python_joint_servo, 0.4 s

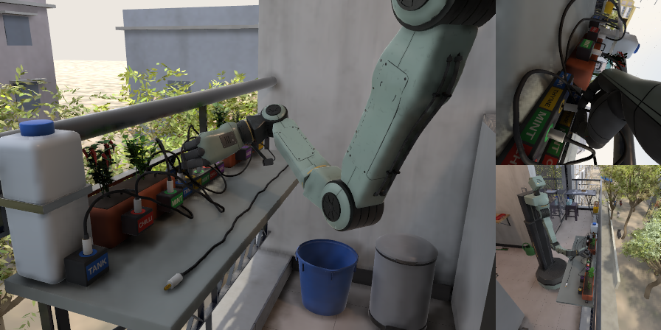R joints 20 17 98 68 -88 -136, 677 19 76, 86 29 -42, -32 95 2, 0, tips 19 50 124, 25 67 129, 8 54 76, -14 51 68. Torso joints 536. Base. Camera -155 613 371, 68 -68 -28, -70 -71 0
arm.servo_j([0.349, 0.295, 1.719, 1.188, -1.538, -2.370])
arm.gripper.move(0.000)
arm.move_thumb(0.019, 0.050, 0.124)
arm.move_index(0.025, 0.067, 0.129)
arm.move_middle(0.008, 0.054, 0.076)
arm.move_ring(-0.014, 0.051, 0.068)
torso.move(0.536)
base.move(0.000, 0.000, 0.000)

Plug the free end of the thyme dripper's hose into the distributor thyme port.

arm.servo_j([0.350, 0.291, 1.704, 1.198, -1.523, -2.407])
arm.move_thumb(0.027, 0.073, 0.111)
arm.move_index(0.031, 0.039, 0.111)
arm.move_middle(0.008, 0.054, 0.075)
arm.move_ring(-0.014, 0.052, 0.068)
